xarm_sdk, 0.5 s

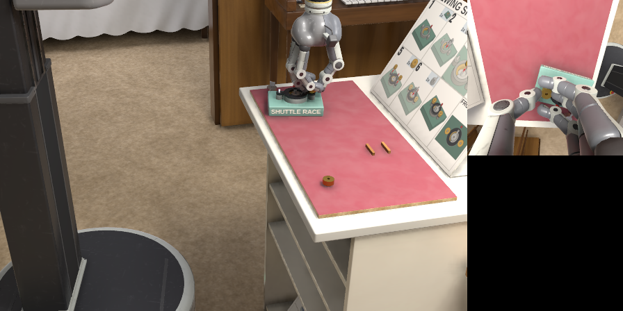R 605 -6 77, 0 0 -100, -98 -18 0, 17, tips 0 -18 177, 30 -4 167, 0 22 178, -30 -4 167. Base. Camera 386 -1414 717, 2 86 -51, 100 -2 -1
arm.set_servo_cartesian([605.4, -6.0, 77.3, -179.7, -0.1, -79.7])
arm.set_gripper_position(96)
arm.move_thumb(0.0, -18.4, 176.7)
arm.move_index(30.3, -3.6, 167.3)
arm.move_middle(0.0, 22.1, 177.6)
arm.move_ring(-30.3, -3.9, 167.3)
base.move(0.0, 0.0, 0.0)

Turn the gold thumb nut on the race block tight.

arm.set_servo_cartesian([604.0, -7.5, 77.2, -180.0, -0.1, -135.4])
arm.set_gripper_position(14)
arm.move_thumb(0.0, -11.0, 174.1)
arm.move_middle(0.0, 11.4, 174.1)
arm.move_ring(-30.3, -3.5, 167.6)
base.move(0.1, 0.0, 0.0)
